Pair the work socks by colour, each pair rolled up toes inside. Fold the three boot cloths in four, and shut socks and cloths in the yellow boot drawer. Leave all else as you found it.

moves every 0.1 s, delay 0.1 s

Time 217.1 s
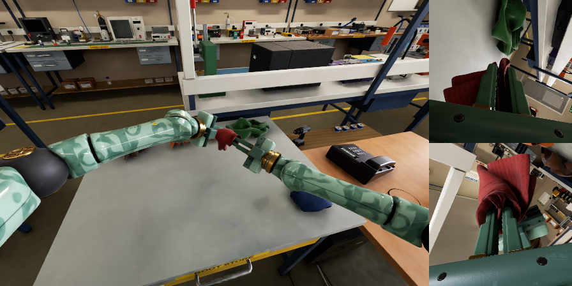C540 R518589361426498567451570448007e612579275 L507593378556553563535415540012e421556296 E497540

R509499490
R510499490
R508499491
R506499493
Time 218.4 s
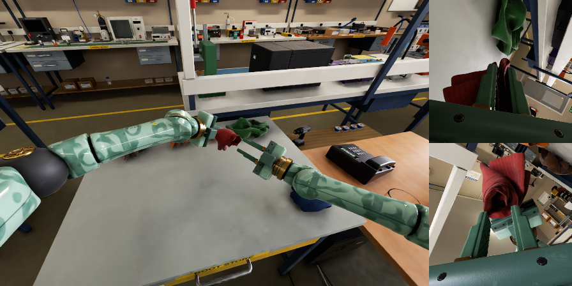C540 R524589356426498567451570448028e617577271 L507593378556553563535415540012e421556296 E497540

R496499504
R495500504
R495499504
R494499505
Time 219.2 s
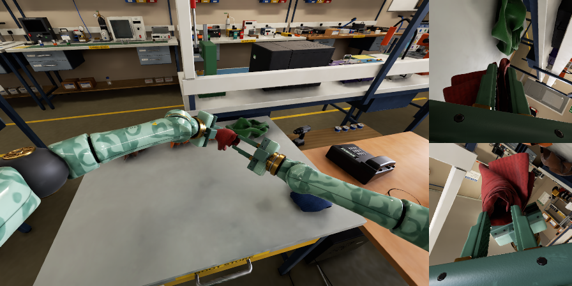C540 R519589360426497567451570448028e612580275 L507593378556553563535415540012e421556296 E497540

R495499504
R494499504
R494500505
hold
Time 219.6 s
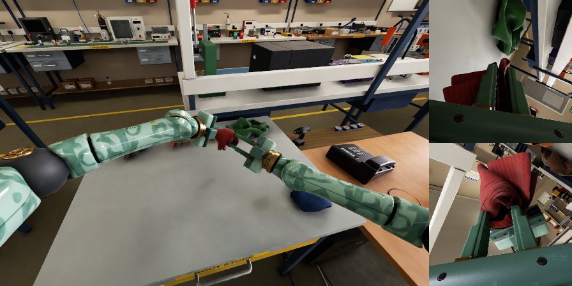C540 R517589362426497567451570448028e610580277 L507593378556553563535415540012e421556296 E497540

hold
L500499499
hold
hold
Re497507497
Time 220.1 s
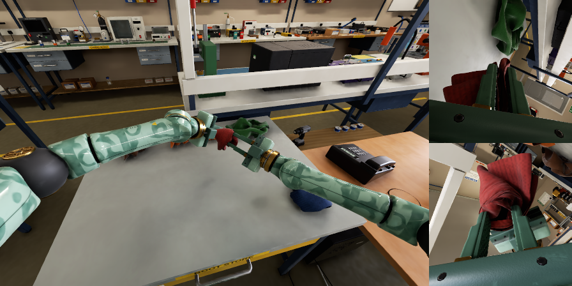C540 R516589363426497567451570448028e610580277 L506593378556553563535415540012e421556296 E497540

Re495514493
Re494515492
R500499500500500500512e495511494
R504499495e501506492
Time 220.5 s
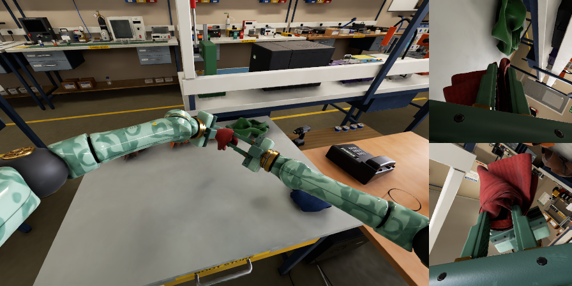C540 R516589363426498567451570448028e608586275 L506593378556553563535415540012e421556296 E497540

R511499487e510503486
R518499483500499499500e510511476
R524499483501498497500e508516470
R525500489502497492500e510506478 L499499499
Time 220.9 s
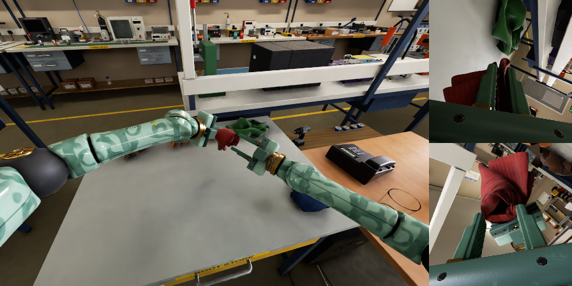C540 R522589358425499566452571447040e612589265 L507593378556553563535415540012e420556296 E497540

R521498497502496488500e512493493 L498499497
R518498503502495486500e512485502 L497499496
R517498504502494485500 L497500495
R517497503502494484500 L497499493
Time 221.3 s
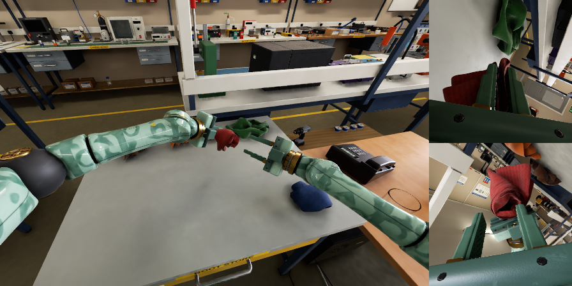C540 R530589357422509562466578447040e616586264 L506593377556553563535415540012e419556296 E497540

R515497502502494485500 L497500493
R514497502503494485500 L497500493
R514497502503494485500 L497500492
R513497502502494485500 L498500491500501500500
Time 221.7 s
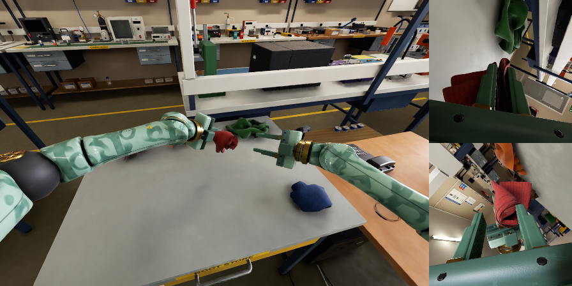C540 R537588358421525556490585449040e620578267 L505593374556553563535415540012e417557295 E497540

R511497502502494485500 L499500492500502500500
R510498503502494485500 L500500491500503501500
R510499503502494485500 L500501490499504501500
R509498504502494484500 L500501488499504501500
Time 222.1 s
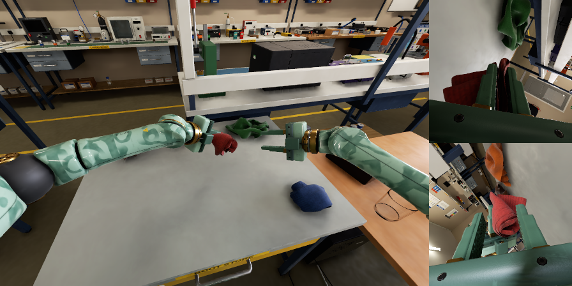C540 R542587359423540550514586452040e621572270 L504593371558553562537415539012e414558294 E497540

R509498505502494484500 L501502488499504501500
R507499505502494485500 L501502487499504501500
R508499506502495485500 L501502488499504501500
R507498506502495485500 L501503488499504501500
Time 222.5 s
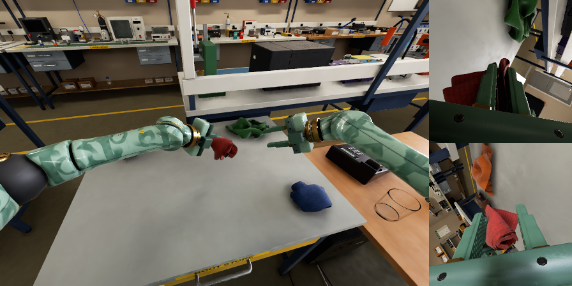C540 R546587362430556545538582457040e620567275 L504594366560555558540417538011e412557293 E497540

R507498506502494485500 L502503489499504501500
R506498506503494485500 L502502490500504501500
R506499506503494485500 L502502491500504501500
R506499506502494484500 L502502493
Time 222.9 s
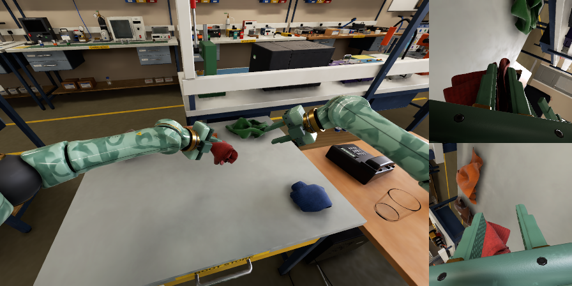C540 R549586364441569542559572464040e618563280 L505595361563557554543418536011e410557292 E497540

R506499505502495484500 L501502495
R505498505502495485500 L501502495500501500500e499497500
R505498505502494485500 L502501495e499497500
R505498505503494485500 L502501496
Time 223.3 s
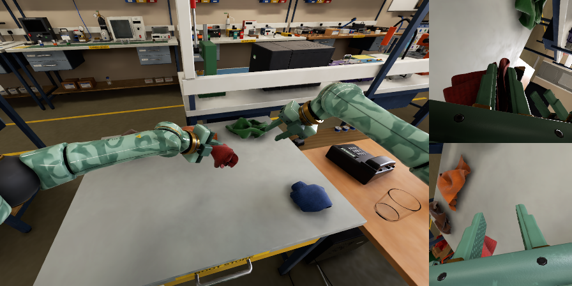C540 R552586368456581539579556473040e613558287 L506597359564557552545418535011e410556292 E497540

R505498506503494485500 L503502496
R505498506502494485500 L503501496
R504498505502495485500 L503501497
R505498505502495485500 L503501498
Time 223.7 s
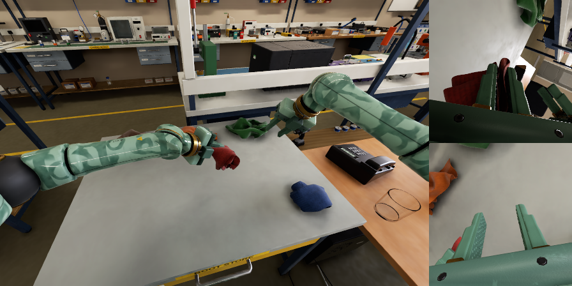C540 R554585370472588539591537483040e609555291 L507597357564557552545418535011e410558292 E497540

R504497506502494485500 L504501498
R503498505502495487500 L503501499
R502499503502497490500 L502501500
R501498502501498494500
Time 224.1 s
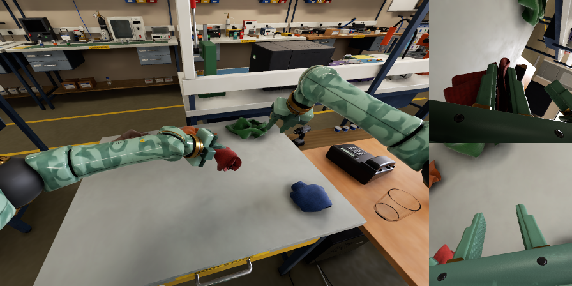C540 R556585373487591540598518491040e605552294 L508598357564557552545418535011e411558292 E497540

L501499499
hold
hold
hold
hold
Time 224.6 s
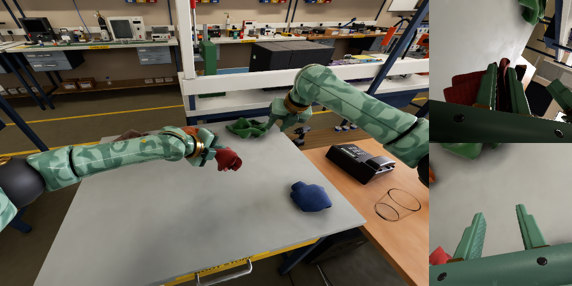C540 R556585373490591540599515492040e604552295 L509598357564557552545418535011e411559293 E497540

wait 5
B500499500
B501497500
B501495501
B501494501
B502493501
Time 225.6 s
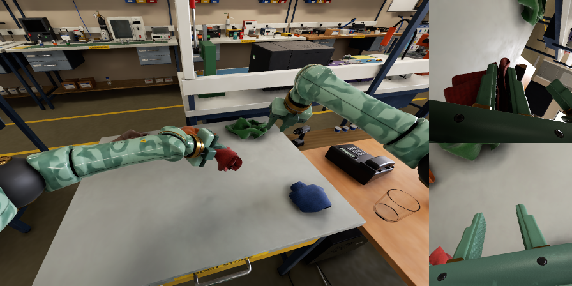C540 R556585373490591540599515492040e605552295 L509598357564557552545418535011e411559293 E497540

B502492501
B502492501
B502491501
B503490502
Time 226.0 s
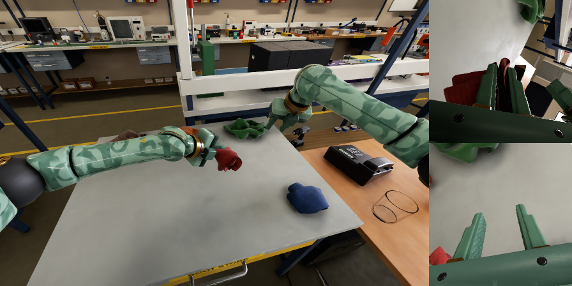C540 R556585373490591540599515492040e605552295 L509598357564557552545418535011e412558293 E497540

B503490502
B502490501
B502490501
B502491501
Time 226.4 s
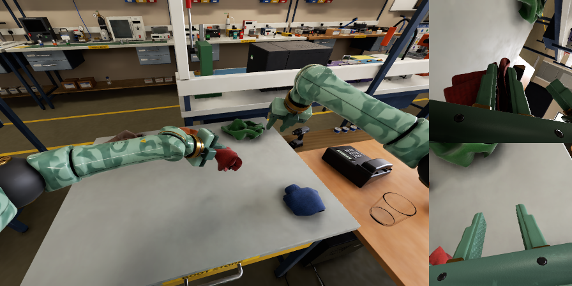C540 R556585373490591540599515492040e604552295 L509598357564557552545418536011e411558292 E497540

B502493501
B502493501
B502494501
B501496501
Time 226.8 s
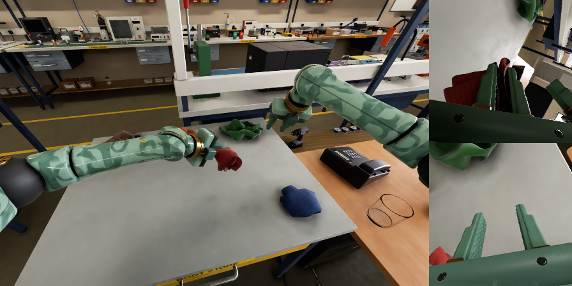C540 R556584373490591540599515492040e605552295 L509598357564557552545418535011e412558293 E497540

B500498500
B500499500
B501499500
B501498500
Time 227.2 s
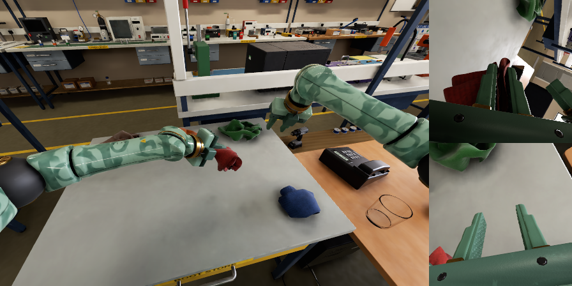C540 R556584373490591541599515492040e605552295 L509598357564557552545418535011e411559293 E497540

B501496501
B501495501
B501494501
B502493501
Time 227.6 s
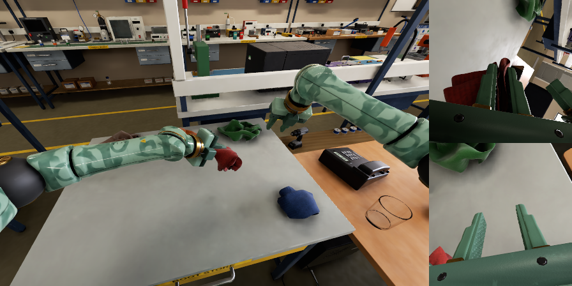C540 R556584373490591540599515492040e604552295 L509598357564557552545418535011e411559293 E497540

B502491501
B502490501
B502490502
B503491502
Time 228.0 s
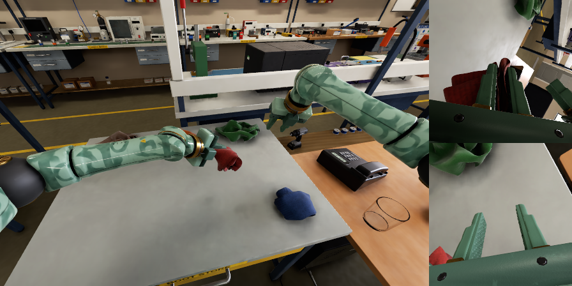C540 R556585373490591540599515492040e605552295 L509598357564557552545418535011e411559293 E497540

B503491501
B502490501
B502491501
B502492501
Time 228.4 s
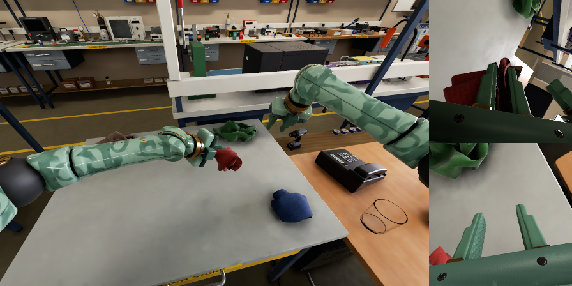C540 R556585373490591540599515492040e605552295 L509598357564557551545418535011e412558293 E497540

B502492501
B502493501
B501495501
B501497500
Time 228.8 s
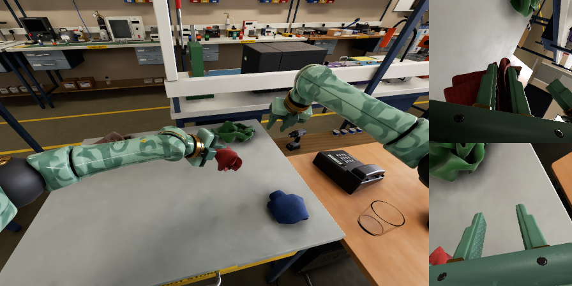C540 R556585373490591540599515492040e604552295 L509598357564557552545418535011e411558293 E497540

hold
hold
B500498501
B500497501
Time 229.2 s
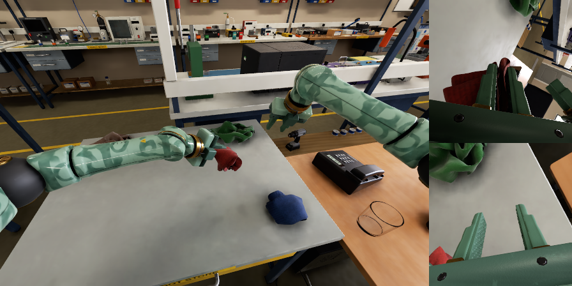C540 R556585373490591540599515492040e604552295 L509598357564557552545418535011e411558292 E497540

B501496501
B502494501
B502493501
B502492501
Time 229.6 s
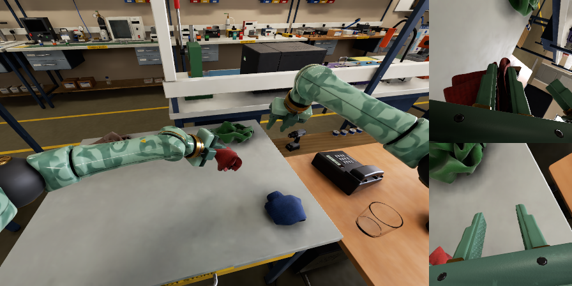C540 R556584373490591540599515492040e605552295 L509598357564557552545418535011e412559293 E497540

B502491501
B502490501
B502490501
B503490502
